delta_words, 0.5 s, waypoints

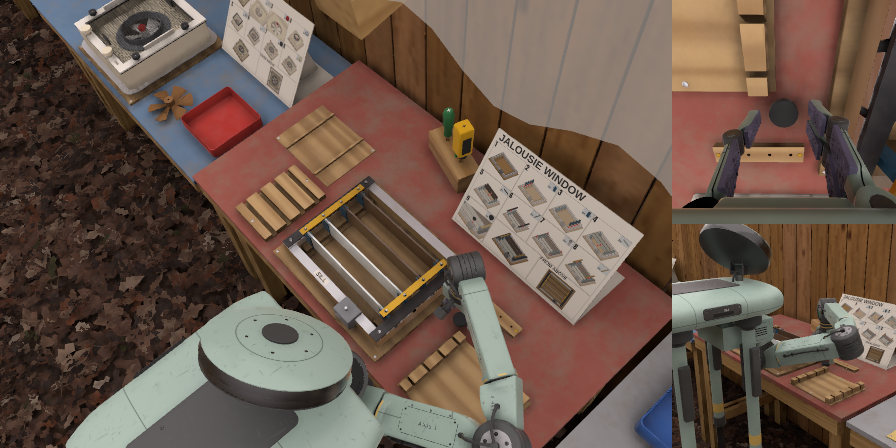R 126 1470 626, 0 100 0, -64 0 77, 56. Base. Camera 1520, -11 85 52, 99 12 0

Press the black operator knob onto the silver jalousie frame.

R down 20 near 1 tipaway 0 B500500500
